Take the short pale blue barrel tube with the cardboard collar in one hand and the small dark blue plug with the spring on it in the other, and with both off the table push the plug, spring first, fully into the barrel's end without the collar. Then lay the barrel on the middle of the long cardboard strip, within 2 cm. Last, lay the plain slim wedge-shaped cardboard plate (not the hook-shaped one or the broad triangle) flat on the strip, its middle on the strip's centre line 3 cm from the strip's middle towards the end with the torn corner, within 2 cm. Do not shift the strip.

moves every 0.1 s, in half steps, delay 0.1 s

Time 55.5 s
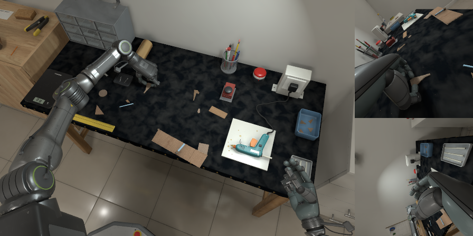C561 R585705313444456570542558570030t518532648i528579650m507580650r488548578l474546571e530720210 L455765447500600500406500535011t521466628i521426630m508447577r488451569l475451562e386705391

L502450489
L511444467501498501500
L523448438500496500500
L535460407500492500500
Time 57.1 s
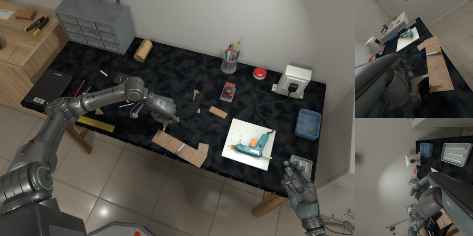C561 R585705313444456570542558570030t518532648i528579650m507580650r488548578l474546571e530720210 L479755383499600501401499516011t521466628i521426630m508447577r488449569l475451562e374722381

L535530410
L521538441
L511540467500498500500
L502532486
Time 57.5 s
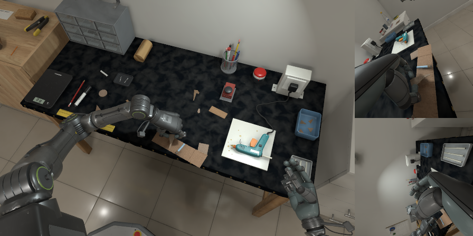C561 R585705313444456570542558570030t518532648i528579650m507580650r488548578l474546571e530720210 L486759368500600500401500510011t521466628i521426630m508447577r488449569l475451562e382737370

L500522494
hold
hold
hold
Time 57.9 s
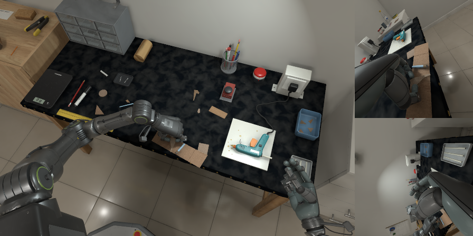C561 R585705313444456570542558570030t518532648i528579650m507580650r488548578l474546571e530720210 L486764366499600500400499510011t521466628i521426630m508447577r488449569l475451562e383742366

hold
L499496499t500498499i500503499
L499494499t500499500i500501500
L499492499t500501500i500499500
L500488497
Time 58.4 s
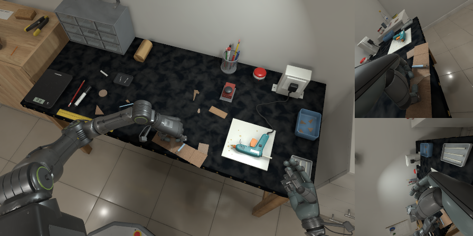C561 R585705313444456570542558570030t518532648i528579650m507580650r488548578l474546571e530720210 L486764367499600500400499510011t521466629i521426630m508447577r488449569l475451562e383742366

L500482497t500502500i500498500
L500474497t499504500i499494500m500501505r500502503l500501502
L499458499t499507501i499492500m500500507r500502504
L499442499t499504500m500500507r500501503l500502506
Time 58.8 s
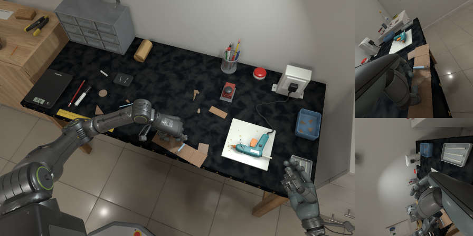C561 R585705313444456570542558570030t518532648i528579650m507580650r488548578l474546571e530720210 L486761366500600500400500510017t520469629i521421630m508448580r488451570l474452564e383740367

L499420499t500501499m500500506r500500502
L500406497r500500502l501501504
L500402497m500500503r500500502
L500408497r500500502l501500502
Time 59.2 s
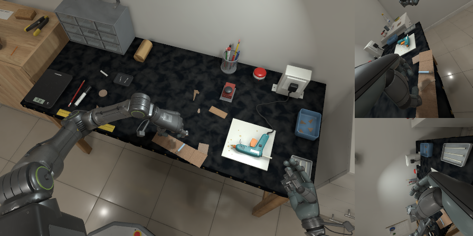C561 R585705313444456570542558570030t518532648i528579650m507580650r488548578l474546571e530720210 L486750367500600500400500510021t520472628i520417630m508448587r488451574l475454569e384734374

L499422499r500500502
L499440499r500500502
L499462499r500500502
Lr500500502
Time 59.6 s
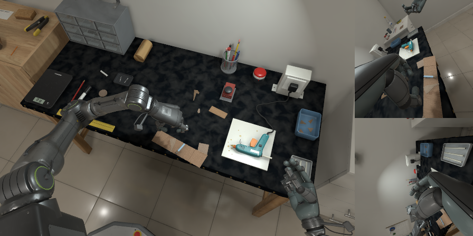C561 R585705313444456570542558570030t518532648i528579650m507580650r488548578l474546571e530720210 L486738367500600500400500510021t520472628i520417630m508448588r488451576l475454571e387724381

Lr500501502
hold
hold
hold
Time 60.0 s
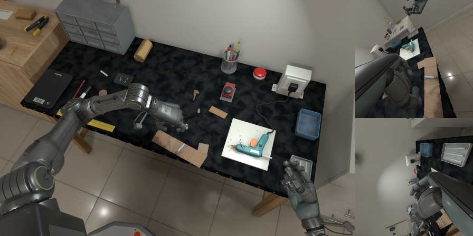C561 R585705313444456570542558570030t518532648i528579650m507580650r488548578l474546571e530720210 L486737367500600500400499510021t520472628i520417630m508448588r489452578l475454571e387722382

hold
hold
hold
hold
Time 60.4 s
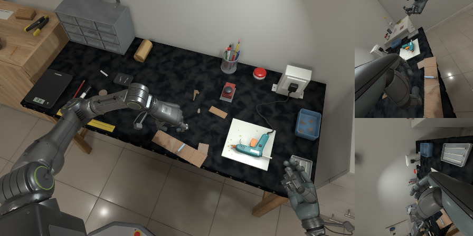C561 R585705313444456570542558570030t518532648i528579650m507580650r488548578l474546571e530720210 L486737367499600500400499510021t520472628i520417630m508448588r489452579l475454571e387722382

hold
hold
hold
hold
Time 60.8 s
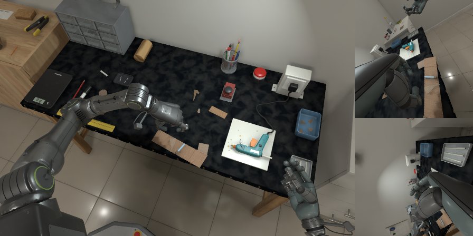C561 R585705313444456570542558570030t518532648i528579650m507580650r488548578l474546571e530720210 L486737367499600500400499510021t520472628i520417630m508448588r489452579l475454571e387722382

done
